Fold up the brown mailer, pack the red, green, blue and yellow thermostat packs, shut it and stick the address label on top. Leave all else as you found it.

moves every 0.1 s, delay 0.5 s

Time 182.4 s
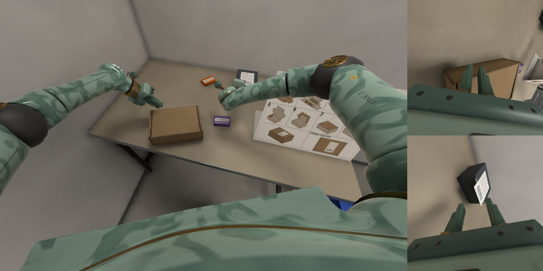C559 R550618396540538583516407534044e575552319 L447623365551584519586450491012e407555286

hold
R507504516
R514509531500500500492e489515498
R515510531
R512509521
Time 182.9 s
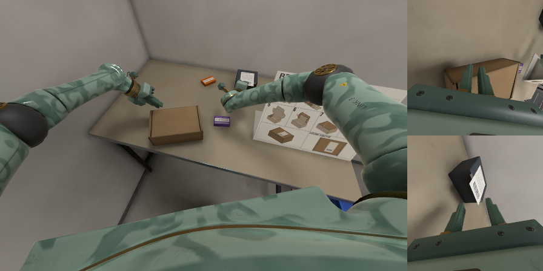C559 R552619397542535584516406531044e575554319 L448623365551584519586450491012e407555287

R506504511500500500500
hold
hold
R500500499500500500482
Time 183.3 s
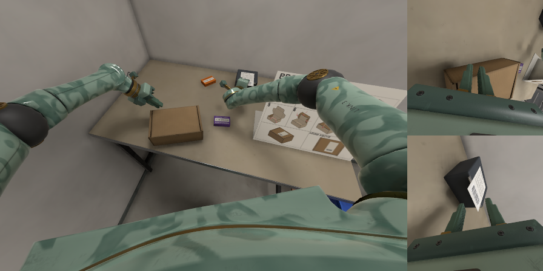C559 R556622406542535584516406531036e571558318 L448623365551584519586450491012e407555286

hold
hold
hold
R500499500500500500482
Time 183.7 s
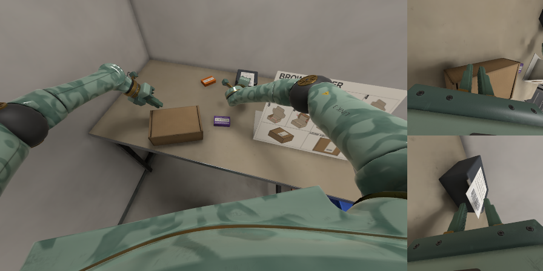C559 R558624410543535584516406531036e568560318 L448623365551584519586450491012e407555287

hold
R500498499
R500489499
R500477499
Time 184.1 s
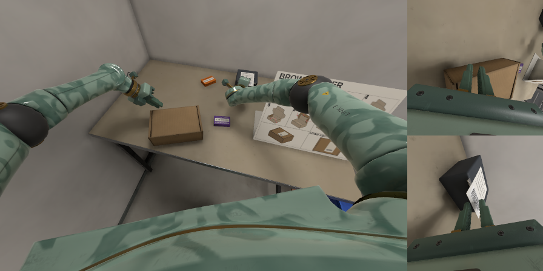C559 R558624410543535584516406531018e568560318 L448623365551584519586450491012e407555287

R499468499
R500463498
R501459500e516472503
R501459501500500500500e514472502
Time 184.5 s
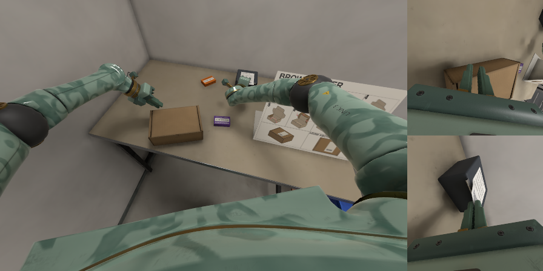C559 R558622410543534584515406531002e569560318 L448623365551584519586450491012e407555286

R500472500
hold
hold
hold
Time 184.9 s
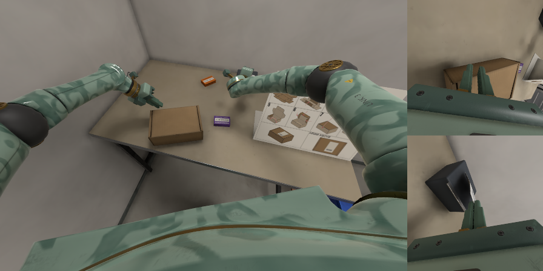C559 R558609409543535584516406531000e575552319 L448623365551584519586450491012e407555287

R479499496 L500487500
R458499492 L500475499
R447499490e464506505 L499469500
R451500490e465505503 L499473499
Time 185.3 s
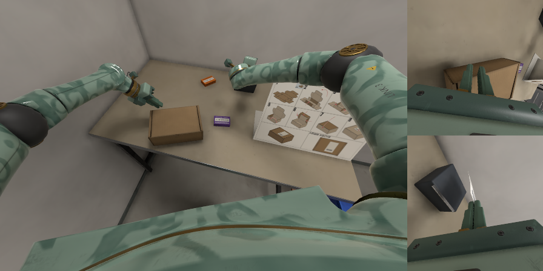C559 R557600410542535584516406531000e579544320 L448623365551584519586450491012e407555287

R469499494 L500482500
R489500497
hold
L501500499
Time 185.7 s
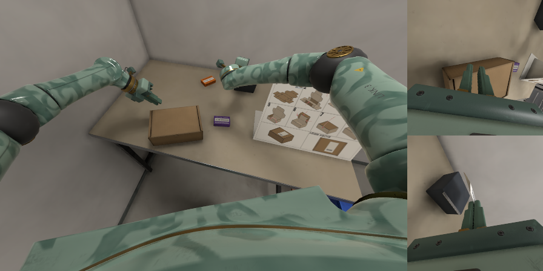C559 R546600407542535584516406531000e574545321 L447617365551584519586450491012e405553286

hold
hold
hold
R501499500
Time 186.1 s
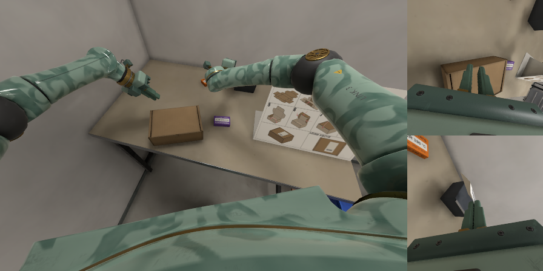C559 R535600405543535584516406531000e564547321 L447611365551584519586450491012e403549286

hold
hold
R500499499
hold
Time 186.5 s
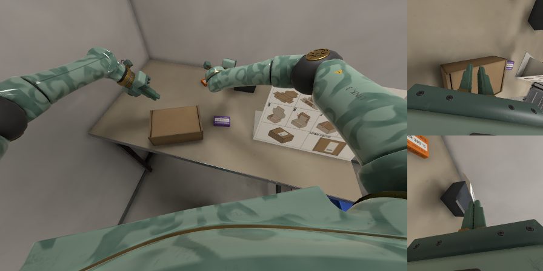C559 R535600405543535584516406531000e564547321 L448611365551584519586450491012e403549286

hold
B500502498
B498509492
R500499499 B496518483
B494528474
B493536466
B493543459
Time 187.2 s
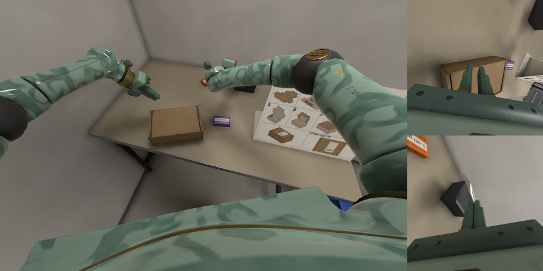C559 R536600405543535584516406531000e564547321 L448611365551584519586450491012e403549286

B492548454
B491552451
B491554450
B491554450
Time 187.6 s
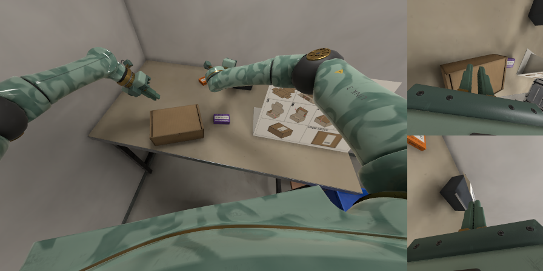C559 R536600405543535584516406531000e564547321 L447611365551584519586450491012e403549286

B491552451
B491548455
B492543460
B494536466
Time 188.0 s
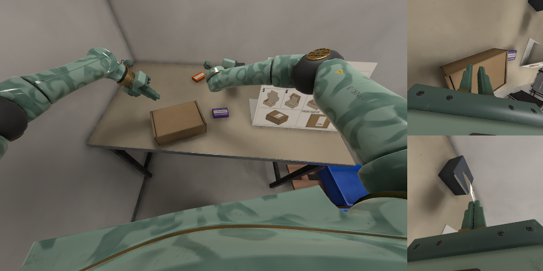C559 R536599405543534584516406531000e564547321 L447611365551584519586450491012e403549286

B495527474
B496518483
B498508492
hold
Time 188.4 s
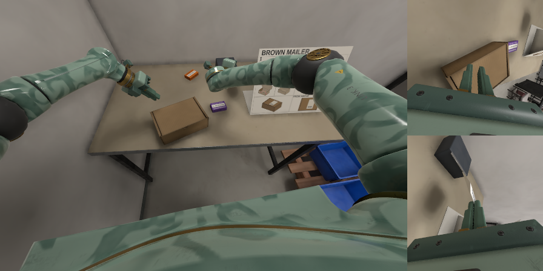C559 R536599405543534584516406531000e564547321 L448611365551584519586450491012e403549286

hold
hold
hold
R484499485501494499500 L502497498503506503503
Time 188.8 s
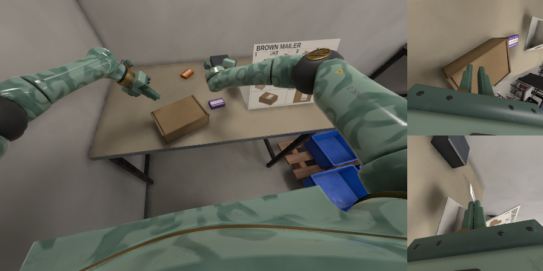C559 R536599405543534584516406531000e565547321 L448611365551584519586450491012e403549286

R469501471501487499500 L504496497505512506497
R463501465501485498500 L506494496506514507500
R462501465501485498500e502497500 L505494496506514507500
R461501465501485498500e497497501 L504495496506514507500
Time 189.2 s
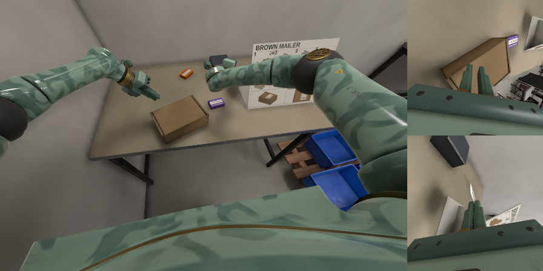C559 R536600405543535584516406531000e564547321 L448611365551584519586450491012e403549286

R461501464501484498500e497499500 L505495496506514507500
R462501464501484498500e495502500 L505495497506514507500
R462501464501485499500e492502500 L505494497506515508500
R461502464501485499500e489504500 L504495496505514508503
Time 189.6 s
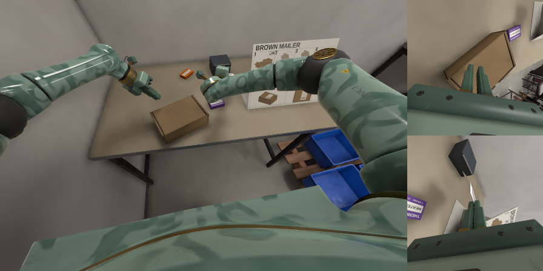C559 R522600392526533591507406532000e567546321 L449609364546587516587460471008e404547287

R461501464501485498500e487503500 L504494497506514507503
R462502463501485498500e486503500 L505495497506514507495
R461501463501484498500e484503500 L505494497506514507488
R462502463501484498500e482502499 L505494497506514507500
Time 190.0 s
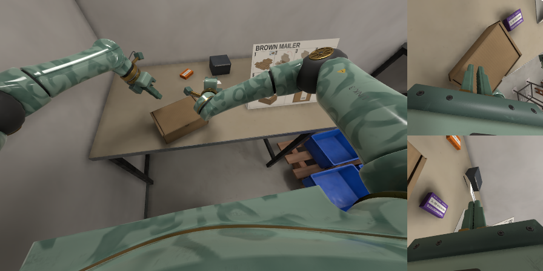C559 R506601376505531595498405531000e565547321 L451607362540590515582472449008e405545288

R465502466501486499500e482502499 L505495497506514507500
R478501478500491499500 L505495497506514507500
R492500492 L504495497505513507500
L503495499503509504500
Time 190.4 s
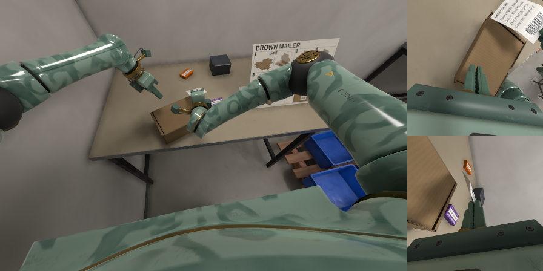C559 R492602362487530595490405529000e560548321 L453605361534593515573484434000e405543288

hold
L500500499500500500500
hold
hold
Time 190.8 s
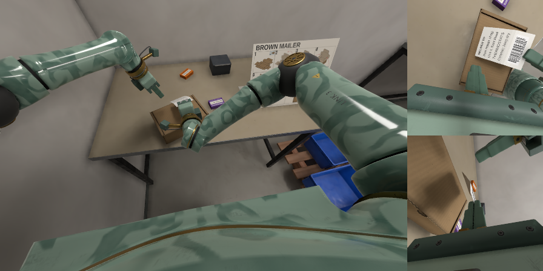C559 R480602350472530591483405526000e554548321 L455603360527595517558497419000e406541289

R500511499
R500523499 L502502501
R500527498501499501500 L512513504
R501525498e495515495 L524525508
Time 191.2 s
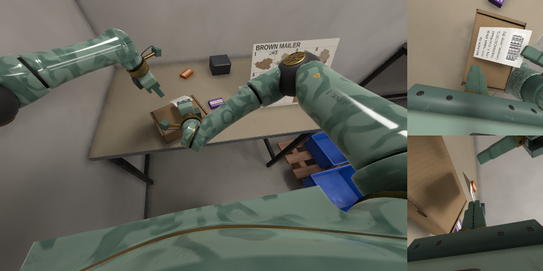C559 R480602350472530591483405526000e554548321 L456602360526595517554500416000e406540289

R502521498502499501500e495513495 L531531510
R502516498503500501500e496513496 L529531509500499500500
R501510497 L520529505
R500503499500500501500 L510525502
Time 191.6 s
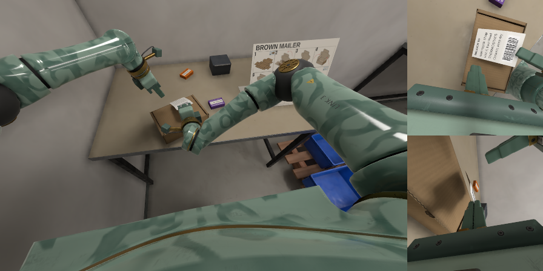C559 R480610350472529591483405526000e553554319 L458605361526595517554500416000e408542290

L504518501
L502512500
L500506500
L500504499
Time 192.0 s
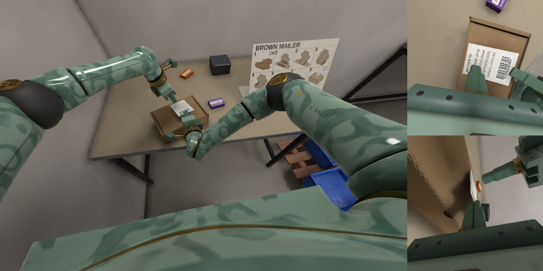C559 R480617349471526592485404523000e551558318 L468616365526595516555499416000e418548293

R500500499
hold
R500499499500500500510
R500498499500500500508
